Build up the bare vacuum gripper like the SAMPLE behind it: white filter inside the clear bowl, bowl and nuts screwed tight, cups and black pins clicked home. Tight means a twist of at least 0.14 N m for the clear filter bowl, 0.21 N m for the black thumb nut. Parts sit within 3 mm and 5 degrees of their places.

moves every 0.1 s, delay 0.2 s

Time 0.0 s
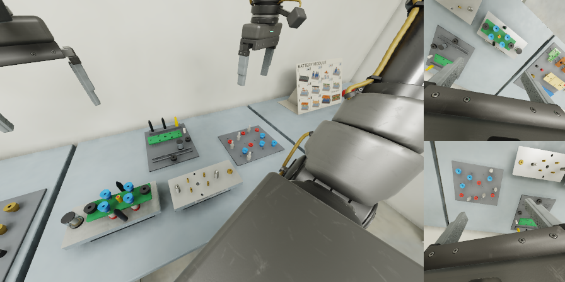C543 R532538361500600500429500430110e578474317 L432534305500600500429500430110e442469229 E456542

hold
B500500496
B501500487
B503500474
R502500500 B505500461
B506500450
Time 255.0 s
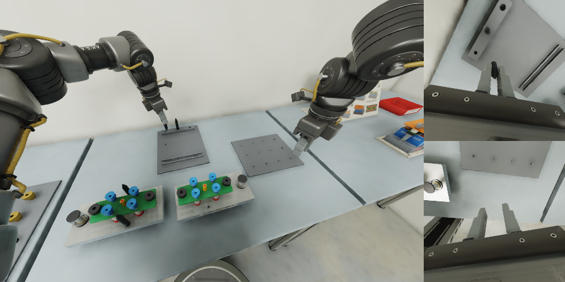C543 R567580324500600500583500556031e618496289 L450593379511599511565501424012e409518319 E501543

L530489450499482499500e496477487
L529490450499482499500e502481490
L528490450499483500500e507484493
L528489450499483500500e511484494
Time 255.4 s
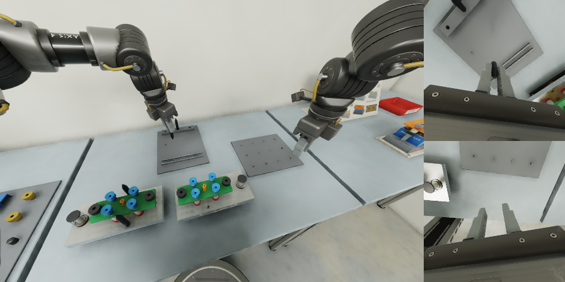C543 R567580324500600500583500556031e617496289 L462588358508599513583501444012e406508314 E501543

L529489451499482500500e519476491
L530489451499482500500e523475490
L529490450499483500500e526479492
L529490450499483500500e528481493
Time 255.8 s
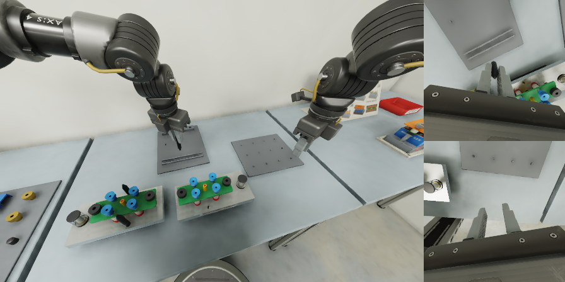C543 R567580324500600500583500556031e617496289 L475583335504599516595501469012e413499310 E501543

L528490450498482500500e532481492
L529489450498482500500
L530490450499482500500
L529497450499483500500
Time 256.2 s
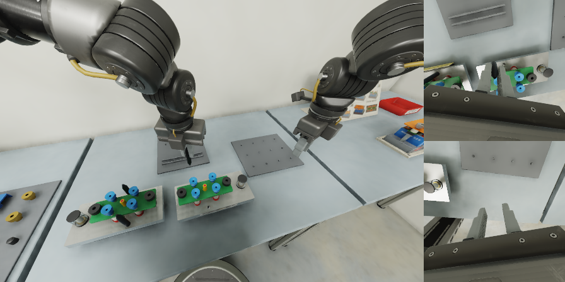C543 R567580324500600500583500556031e617496289 L487578314501599516600500495012e426491306 E501543

L527506452499483500500
L520525464499484500500e544504501
L513541478499486500500e541517511
L506542489499491500500e531523515
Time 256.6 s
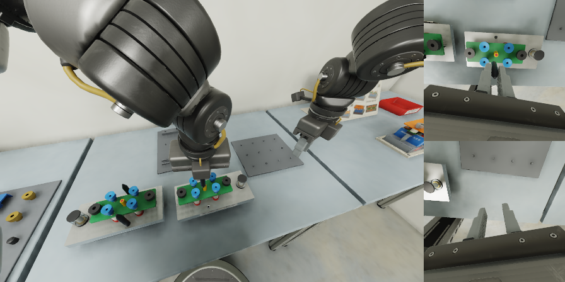C543 R567580324500600500583500556031e617496289 L496582298497599516599500516012e444488304 E501543

L502532497e519519513
L500517499
hold
hold
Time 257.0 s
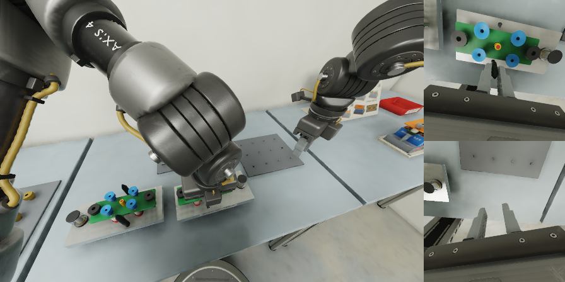C543 R567580324500600500583500556031e617496289 L498596295496599515597500524012e453496309 E501543

hold
L500500500
hold
L499500500
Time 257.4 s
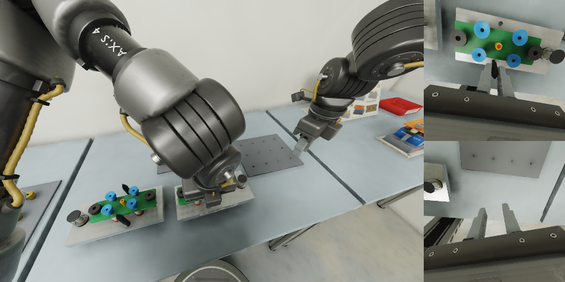C543 R567580324500600500583500556031e617496289 L498596295496599515597500524012e453496309 E501543

hold
hold
hold
L500503500
L500506500
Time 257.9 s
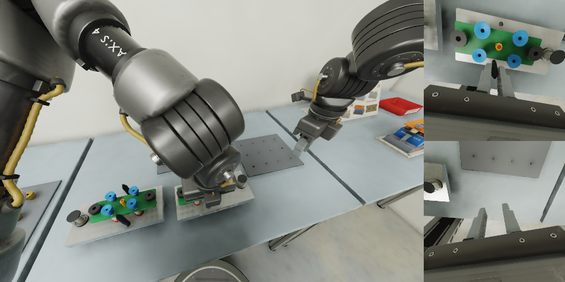C543 R567580324500600500583500556031e617496289 L498596295496599515597500523012e453496309 E501543

L500509500
L500508500
L500505500
hold
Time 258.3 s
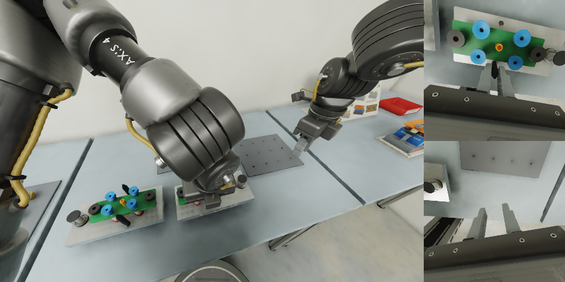C543 R567580324500600500583500556031e617496289 L498599295496599515597500523012e455498311 E501543

hold
hold
L499503500
L499505500
L500506500
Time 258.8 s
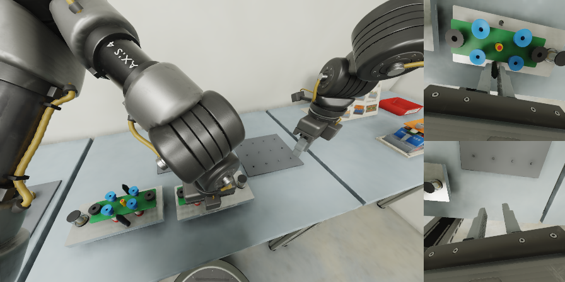C543 R567580324500600500583500556031e617496289 L498599295496599515597500523012e455499311 E501543

L500507500
L499508500
L499509500
L499507500499500500500
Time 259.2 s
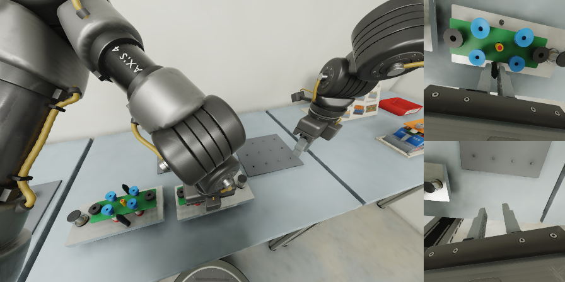C543 R567580324500600500583500556031e617496289 L498601295496599515597500523012e456500312 E501543

L499505500
L499501500
L499497500
L499496500
hold
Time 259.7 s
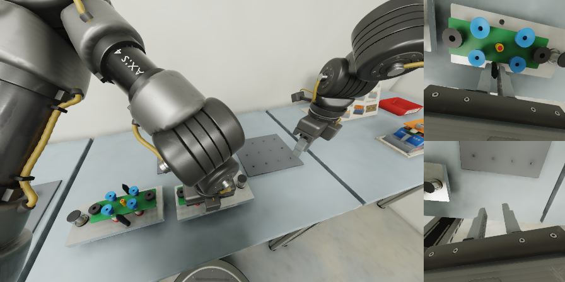C543 R567580324500600500583500556031e617496289 L498601295496599515597500523012e455500312 E501543

hold
hold
L500498500
L500500500500500500510
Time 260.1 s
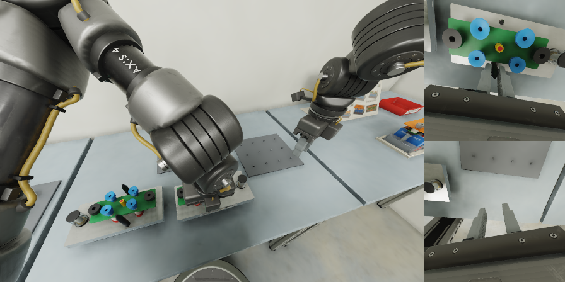C543 R567580324500600500583500556031e617496289 L498601295497599514597500523012e455500312 E501543

L499500500500500500507
hold
hold
L500498500
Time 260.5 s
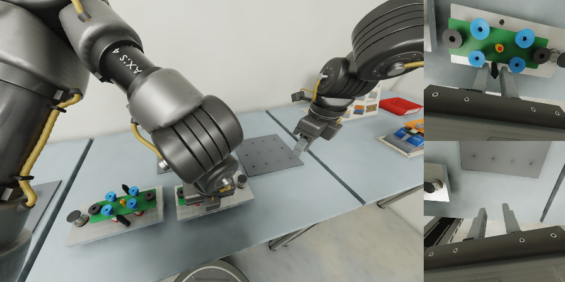C543 R567580324500600500583500556031e617496289 L498601295497599514597500523019e455500312 E501543

L500486499
L500473501
L496468511501500500500
L490472523
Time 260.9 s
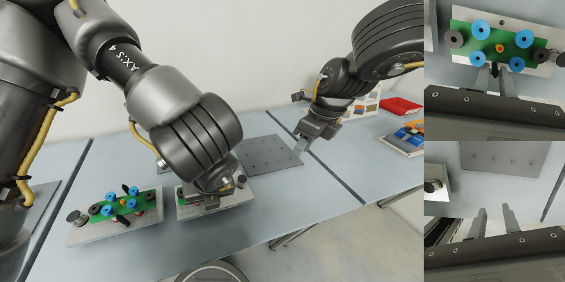C543 R567580324500600500583500556031e617496289 L498597295496599514597500523019e452496310 E501543

L484484537501500501500e469494499
L480496547502500501500e471503505
L479501552e472508508
L479502552502500500500
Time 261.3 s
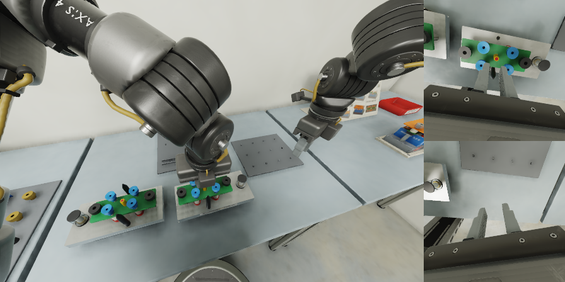C543 R567580324500600500583500556031e617496289 L492587310496599516597500523019e440493309 E501543

L479502551503500500500
L478501551503500501510
L479501551503500501500
L480502552503500501500e487508504
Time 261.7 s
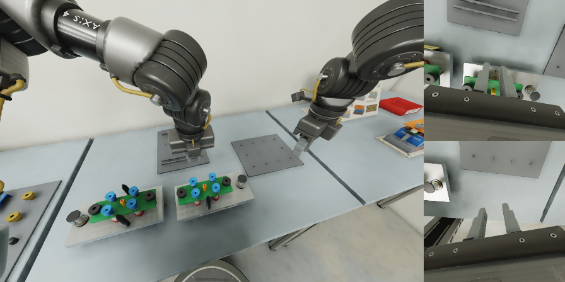C543 R567580324500600500583500556031e617496289 L483588332495598519597500523019e429498313 E501543

L479502552503500501500e490508504
L479502552503500500500e492509505
L479502551503500500500
L479501552503500501500
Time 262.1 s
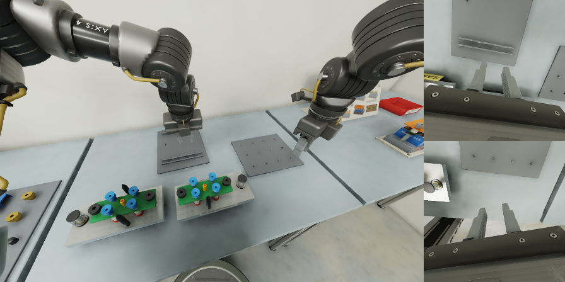C543 R567580324500600500583500556031e617496289 L475589350494598521597501523029e424502314 E501543

L479502552503500501500
L480502552503500501500
L480502551503500500500
L480502551503500500500
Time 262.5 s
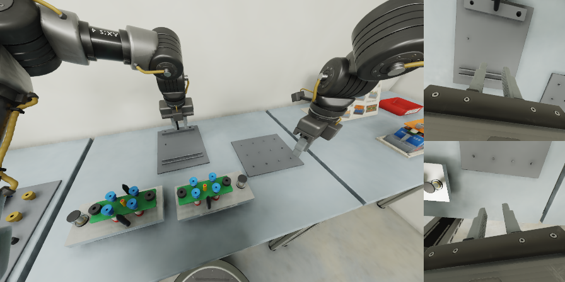C543 R567580324500600500583500556031e617496289 L466589372494597524597501524029e425507318 E501543

L480504551503500501500
L482507547503500501500
L489514532
L494519517502500500500
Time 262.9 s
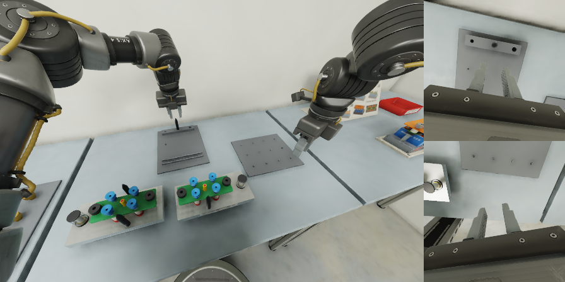C543 R567580324500600500583500556031e618496289 L457591393493596526597501524029e432515322 E501543

L498514506502500500500
hold
hold
hold
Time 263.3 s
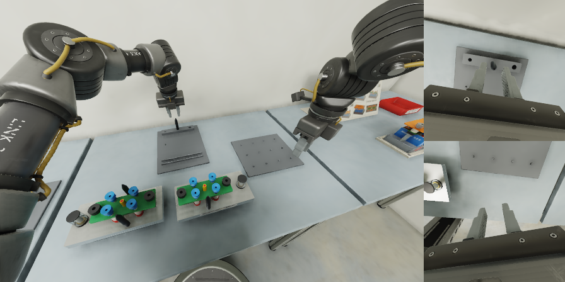C543 R567580324500600500583500556031e618496289 L454596400493596528597500524029e433520324 E501543

hold
hold
L500511500
L501522500
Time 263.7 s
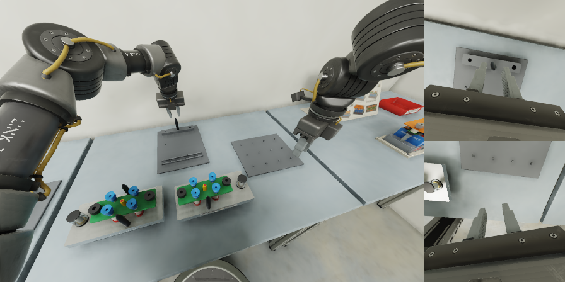C543 R567580324500600500583500556031e617496289 L454596400493596529597500524029e433520324 E501543

L501525500
L500520500
L500512500
hold
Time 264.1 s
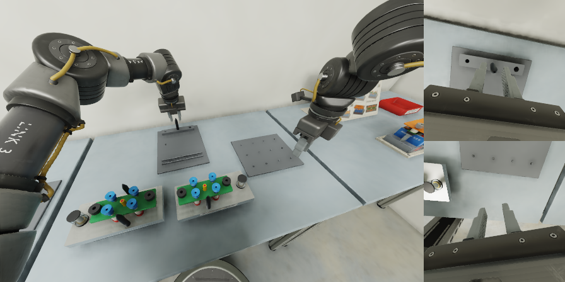C543 R567580324500600500583500556031e617496289 L455604400493596529597500524029e432525326 E501543

hold
L500500499
hold
hold
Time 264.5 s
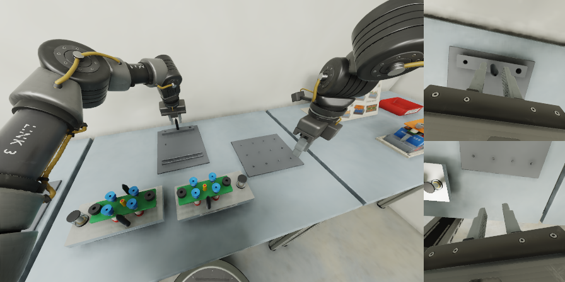C543 R567580324500600500583500556031e617496289 L455606400493596529597500524029e432525326 E501543

L500500500500500500470
hold
hold
hold
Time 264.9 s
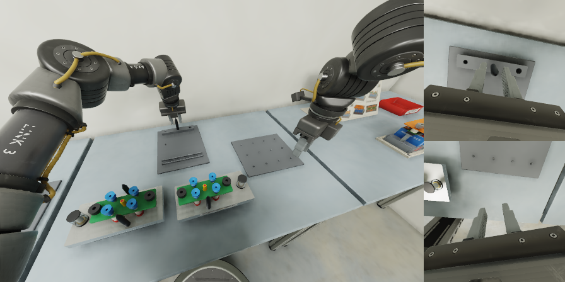C543 R567580324500600500583500556031e617496289 L455607400493596529597500524025e432525326 E501543

hold
hold
L500498500
L500490500
L501480499
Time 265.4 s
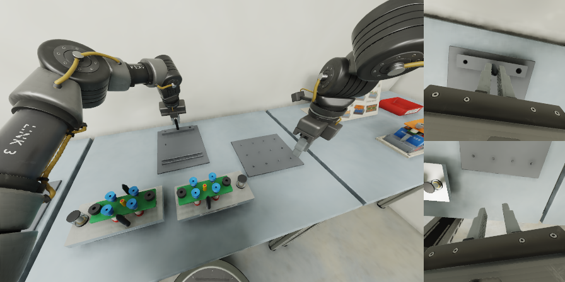C543 R567580324500600500583500556031e617496289 L455606400493596529597500524013e432525326 E501543

L504472491500502500500
L508471481500505500500
L514479466500509500500
L520489454500512500500
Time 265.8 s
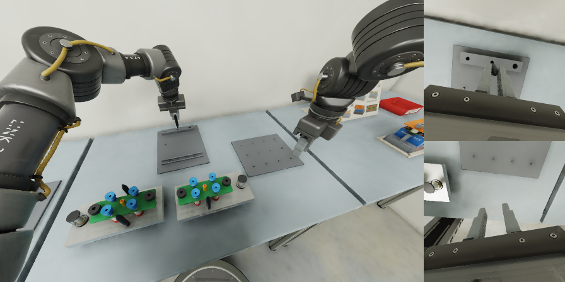C543 R567580324500600500583500556031e617496289 L456597396494595529598500520013e430518323 E501543

L523494448500514500500
L523495448499514500500
L524495447499514500500
L525496447499514500500
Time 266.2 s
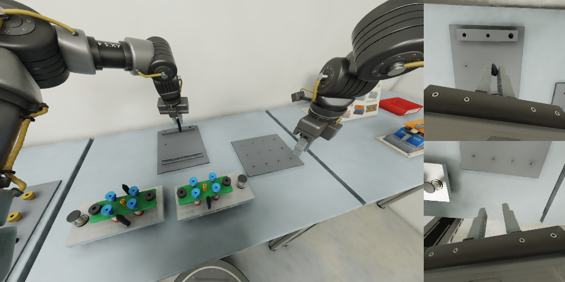C543 R567580324500600500583500556031e618496289 L467593373500595530600500499013e420510318 E501543

L524496447499514500500
L524496446499514500500
L524496446499514500500e503486492
L524495447499514500500e508485492
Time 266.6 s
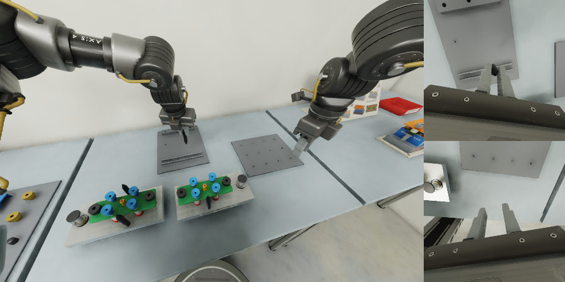C543 R567580324500600500583500556031e617496289 L476591354505595530598501481013e417505315 E501543

L524495446499514500500e511486493
L524496446499514500500e514487494
L524498447499514500500e519487494
L523501451499514500500e522490495
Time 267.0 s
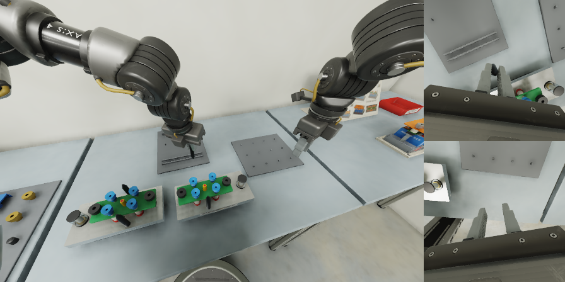C543 R567580324500600500583500556031e617496289 L487589329512595528591501459013e422499312 E501543

L517510465499510500500e519499502
L509517481499506500500e514508508
L503514492e508508507
Le503503503
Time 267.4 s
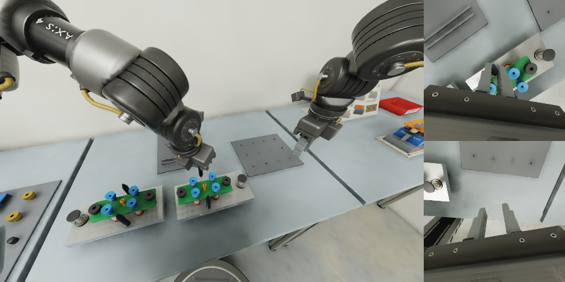C543 R567580324500600500583500556031e617496289 L492592317515595526586501449013e429498312 E501543

L500501500
hold
hold
L500503500
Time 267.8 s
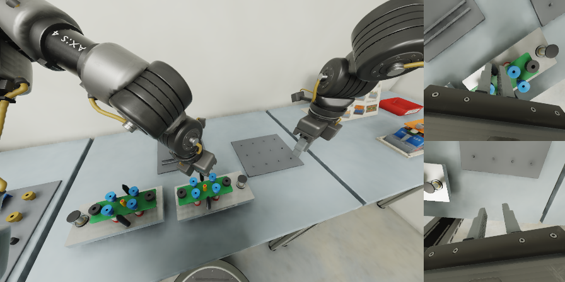C543 R567580324500600500583500556031e617496289 L493594316515596525585500448013e430499313 E501543

L500507500
L499509499
L500508499
L500505500
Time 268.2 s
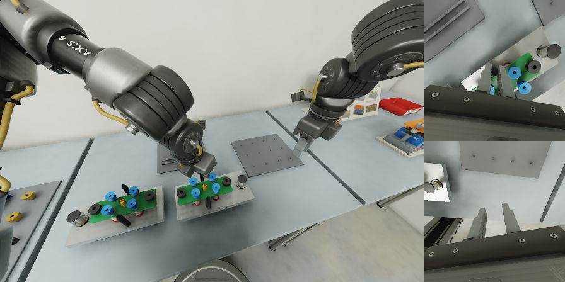C543 R567580324500600500583500556031e617496289 L493597316515596525585500448013e431500314 E501543

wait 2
L500501500
hold
L500503500
L500505500
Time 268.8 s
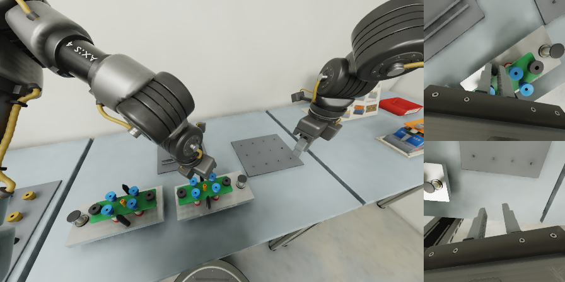C543 R567580324500600500583500556031e617496289 L493598316515596526585500448013e432501315 E501543

L500507500
L500507500
L500508500
L500510500
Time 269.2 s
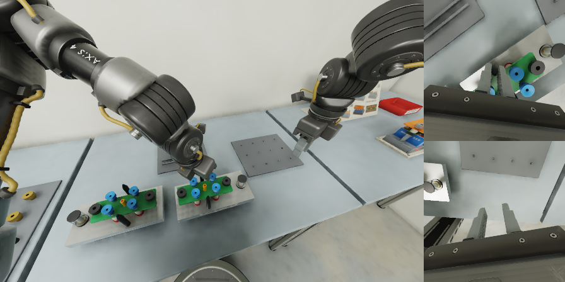C543 R567580324500600500583500556031e617496289 L493599316515595526586501448013e432502316 E501543

hold
L500505500
L500501500
L500497500
L500496500
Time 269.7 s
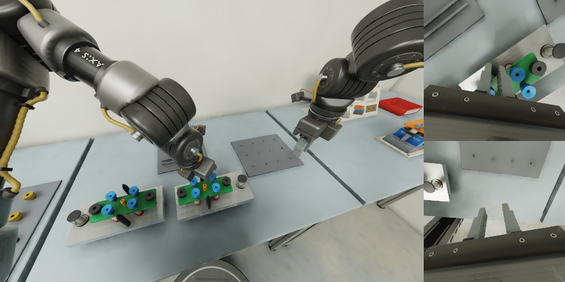C543 R567580324500600500583500556031e617496289 L493600316515595526586500448013e433503316 E501543

hold
hold
L500498499
L500500500500500500510
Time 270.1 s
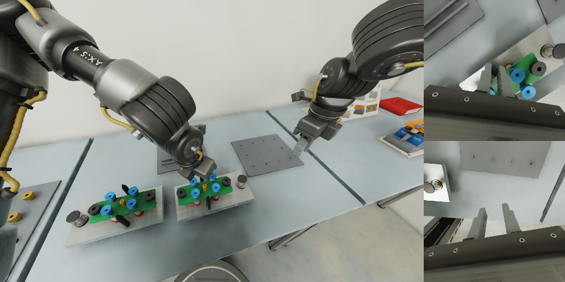C543 R567580324500600500583500556031e617496289 L493600316515596525585500448013e432503316 E501543

L500500500500500500507
hold
hold
L499498499
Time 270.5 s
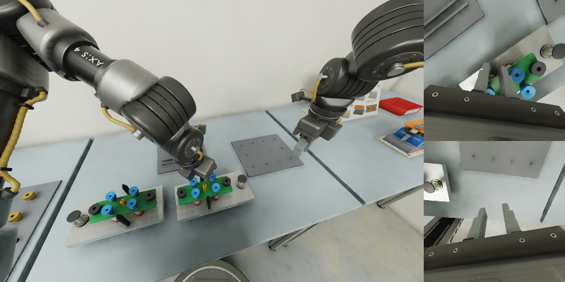C543 R567580324500600500583500556031e617496289 L493600316515596525586500448020e432503316 E501543

L499486499e494487491
L500472500
L500464500
L500461499500500500540
